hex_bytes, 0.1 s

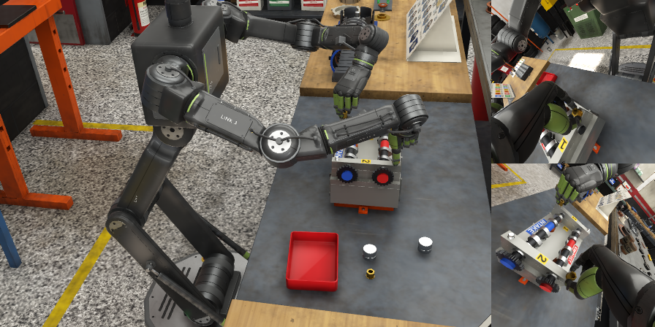R 319 857 1222, 1 100 0, 17 0 99, 7, tips 15 32 123, 15 65 125, 7 44 65, -10 41 58, -22 41 53. L 224 855 1465, -1 100 0, 70 0 71, 5, tips 14 -32 124, 16 -61 125, 6 -43 74, -10 -40 66, -21 -39 59. Base. Camera 1026, -4 57 82, 100 7 0

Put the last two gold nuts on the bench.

80C7FD7FD80E800A45E6B8008008007FE7EE8018008008008008008008008008008047FC8038018015CFFFF80A76079881E890796800800800800800800800800800800800800
